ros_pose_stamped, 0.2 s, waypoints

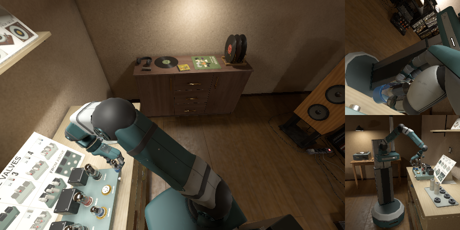R 380 287 1025, -18 11 -98, -54 -84 1, 28, tips 15 24 124, 21 67 125, 4 67 125. Base. Camera 13 143 1704, 61 -26 -75, -39 -92 0
pose: {position: {x: 0.3799, y: 0.2868, z: 1.0252}, orientation: {x: -0.955, y: 0.278, z: 0.101, w: 0.026}}
gripper: {position: 0.0280}
thumb: {thumb_x: 0.0146, thumb_y: 0.0241, thumb_z: 0.1241}
index: {index_x: 0.0209, index_y: 0.0675, index_z: 0.1254}
middle: {middle_x: 0.0042, middle_y: 0.0667, middle_z: 0.1251}
base: {forward: 0.0000, left: 0.0000, turn_left: 0.000}

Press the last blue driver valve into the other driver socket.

pose: {position: {x: 0.3795, y: 0.2866, z: 1.0257}, orientation: {x: -0.955, y: 0.277, z: 0.102, w: 0.031}}
gripper: {position: 0.0131}
thumb: {thumb_x: 0.0171, thumb_y: 0.0482, thumb_z: 0.1171}
index: {index_x: 0.0200, index_y: 0.0514, index_z: 0.1205}
middle: {middle_x: 0.0044, middle_y: 0.0596, middle_z: 0.1226}
base: {forward: -0.0001, left: 0.0000, turn_left: 0.170}
